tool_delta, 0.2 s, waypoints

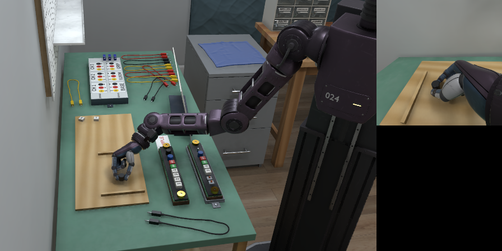R -146 865 1021, 2 70 -71, -100 0 -4, 6, tips 13 25 104, 14 50 105, 6 38 53, -8 35 48, -18 35 43. Base. Camera 896, 4 54 84, 100 -7 0

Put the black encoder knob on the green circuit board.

R500500501500500500494t501516494i502486495m500500500r500499501l500500500
